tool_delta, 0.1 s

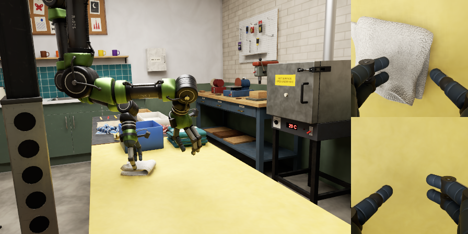R 37 282 931, 23 97 8, 66 -10 -74, 46, tips 0 -32 146, 12 31 147, -12 31 147. L -184 373 1071, 13 98 15, -5 15 -99, 56, tips 0 37 145, 12 -36 147, -12 -36 147. Base. Camera 1227, -1 17 99, 100 4 0

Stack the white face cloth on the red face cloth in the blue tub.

R500500500500500500501t500499500i500500500m500501500 L500506504500500499501t500500500i500500500m500500500 B500500500
